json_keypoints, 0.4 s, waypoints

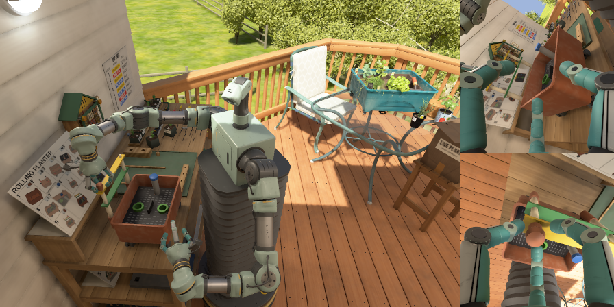R 621 -100 1196, 3 -4 -100, -62 -79 2, 39, tips 0 -28 147, 24 14 147, -24 13 146. L 390 156 1076, -11 -99 0, -86 10 -50, 67, tips 0 42 146, 36 -21 147, -36 -21 146. Base. Camera 478 867 1999, -34 -72 -61, -91 42 1
{"right": {"points": [618.5, -94.9, 1315.4, 639.6, -76.6, 1195.1, 603.4, -122.8, 1196.0], "thumb": [0.0, -27.6, 146.5], "index": [23.9, 13.9, 146.7], "middle": [-23.6, 12.9, 146.4]}, "left": {"points": [404.2, 274.8, 1076.2, 352.9, 159.9, 1054.2, 427.9, 151.2, 1098.3], "thumb": [0.0, 41.7, 146.3], "index": [36.4, -21.1, 146.9], "middle": [-35.8, -20.6, 146.0]}, "base": [0.0, 0.0, 0.000]}

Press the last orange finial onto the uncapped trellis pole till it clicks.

{"right": {"points": [613.4, -99.8, 1342.5, 635.6, -79.9, 1222.2, 597.5, -128.4, 1223.0], "thumb": [0.0, -28.2, 146.5], "index": [24.9, 14.9, 146.7], "middle": [-24.6, 14.9, 146.4]}, "left": {"points": [403.9, 274.9, 1076.7, 352.9, 160.0, 1054.1, 427.9, 151.3, 1098.3], "index": [36.3, -21.0, 147.0], "middle": [-36.2, -20.7, 146.1]}, "base": [0.0, -0.2, 0.000]}
